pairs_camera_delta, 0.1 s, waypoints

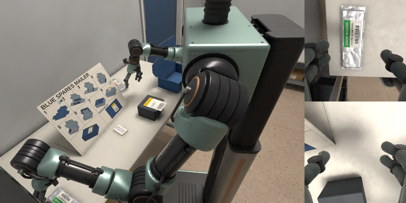R -121 -118 1117, -14 68 72, 61 -51 60, 79, tips 0 -48 146, 12 47 147, -12 47 147. L -335 308 643, -9 70 71, 53 -57 63, 78, tips 0 49 145, 12 -47 147, -12 -47 146. Base. Camera 750, -6 -76 -64

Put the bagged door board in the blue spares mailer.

R: position x=-39 y=-51 z=+66 rotation rx=+1.3 ry=+9.8 rz=+7.2 grip=-1 thumb thumb_x=+0 thumb_y=+1 thumb_z=+0 index index_x=+0 index_y=+0 index_z=+0 middle middle_x=+0 middle_y=+0 middle_z=+0 | L: position x=+0 y=+8 z=+3 rotation rx=+0.4 ry=+0.3 rz=+0.3 grip=-1 thumb thumb_x=+0 thumb_y=+0 thumb_z=+0 index index_x=+0 index_y=+0 index_z=+0 middle middle_x=+0 middle_y=+0 middle_z=+0 | base forward=+0 left=+0 turn_left=+0.0
